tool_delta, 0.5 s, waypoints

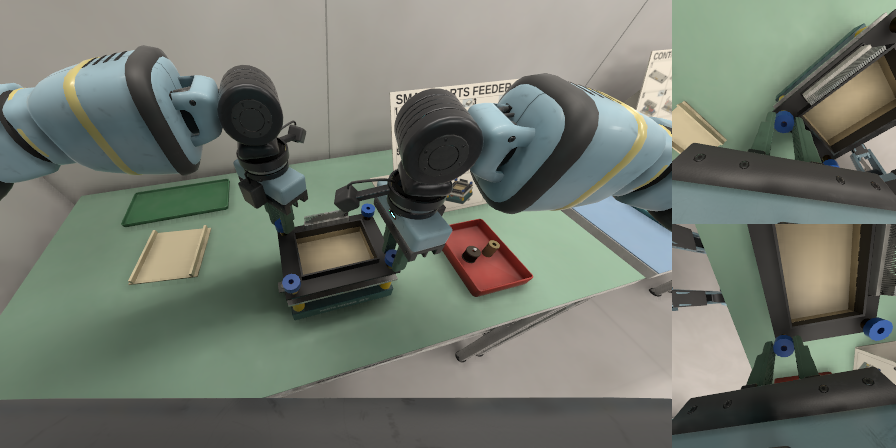R 96 325 217, 0 100 0, -30 0 95, 26. L -101 323 291, 0 100 2, 77 1 -63, 25. Base. Head 0 49. Camera 1337, 0 75 66, 100 0 0

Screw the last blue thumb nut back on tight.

R501501501500501629474 L499500501501499629475 B500500500
